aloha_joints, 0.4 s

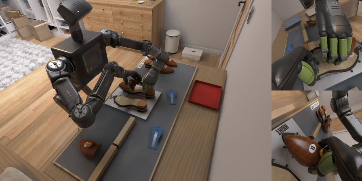R joints 75 28 -76 131 56 -70 2, 361 38 97, 43 0 -90, -1 100 -1, 68, tips 15 7 125, 21 91 125, 4 88 125, -12 82 122, -28 85 109. L joints 66 32 -57 93 102 -86 -30, 427 66 85, -25 -1 -97, 0 100 -1, 0, tips 21 -44 80, 15 -62 128, 6 -44 74, -10 -40 66, -22 -39 60. Torso joints 328. Base. Camera 758 -614 775, -37 62 -69, 88 47 -5
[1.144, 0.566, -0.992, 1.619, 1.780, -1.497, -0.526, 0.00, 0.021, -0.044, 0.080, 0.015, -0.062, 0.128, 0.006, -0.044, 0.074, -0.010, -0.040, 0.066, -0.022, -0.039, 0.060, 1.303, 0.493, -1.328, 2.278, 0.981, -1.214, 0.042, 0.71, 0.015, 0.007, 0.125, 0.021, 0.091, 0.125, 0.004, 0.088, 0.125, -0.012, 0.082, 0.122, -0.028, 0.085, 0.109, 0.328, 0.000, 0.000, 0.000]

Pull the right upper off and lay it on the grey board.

[1.145, 0.569, -0.987, 1.626, 1.784, -1.496, -0.523, 0.00, 0.021, -0.044, 0.080, 0.016, -0.054, 0.126, 0.006, -0.044, 0.075, -0.010, -0.040, 0.066, -0.022, -0.039, 0.060, 1.307, 0.858, -1.251, 2.360, 1.223, -1.084, -0.214, 0.55, 0.019, 0.057, 0.111, 0.020, 0.061, 0.122, 0.004, 0.072, 0.122, -0.012, 0.080, 0.122, -0.028, 0.085, 0.109, 0.329, 0.000, 0.000, 0.000]
